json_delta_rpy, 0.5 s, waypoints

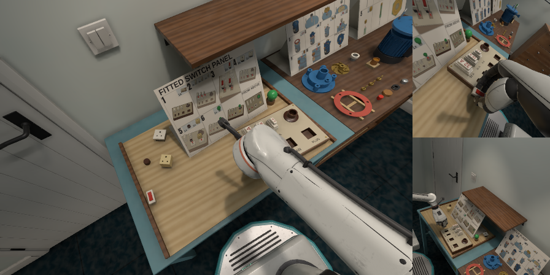R 439 -72 105, 10 19 -98, 17 -97 -17, 18, tips 21 48 176, 34 87 177, 9 87 177, -14 61 79, -31 59 72. Base. Camera 262 146 701, 49 -17 -85, -46 -89 -9

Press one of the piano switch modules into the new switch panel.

{"arm": {"position": {"x": 10.2, "y": -64.3, "z": -11.7}, "rotation": {"roll": 0.0, "pitch": -0.9, "yaw": -8.9}, "grip": 0.03, "thumb": {"thumb_x": 3.1, "thumb_y": 30.6, "thumb_z": -11.6}, "index": {"index_x": -2.1, "index_y": -14.6, "index_z": -4.8}, "middle": {"middle_x": -0.8, "middle_y": -14.9, "middle_z": -6.2}, "ring": {"ring_x": -0.2, "ring_y": 0.4, "ring_z": -0.4}, "little": {"little_x": 0.6, "little_y": -0.1, "little_z": 0.0}}, "base": {"forward": 0.2, "left": -0.2, "turn_left": 0.0}}
